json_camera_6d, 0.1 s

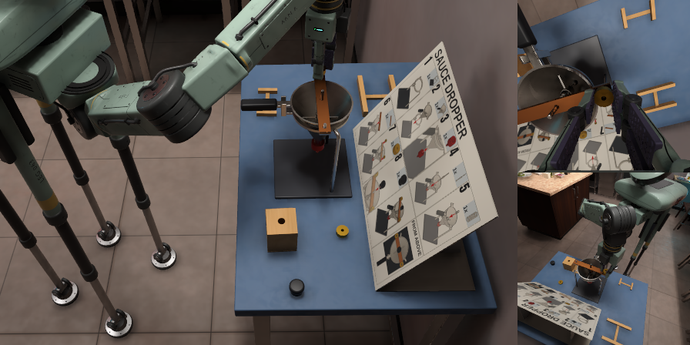R 124 -215 1093, 3 61 79, 31 -76 57, 23. Base. Camera 1859, -3 -61 -79
{"arm": {"position": [0.124, -0.215, 1.093], "rotation": [-0.951, -0.224, 0.212, 0.307, -0.759, 0.574], "gripper": 0.023}, "base": [0.000, 0.000, 0.000]}

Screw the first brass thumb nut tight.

{"arm": {"position": [0.122, -0.215, 1.094], "rotation": [-0.702, -0.554, 0.448, 0.712, -0.567, 0.415], "gripper": 0.017}, "base": [0.000, 0.000, 0.000]}
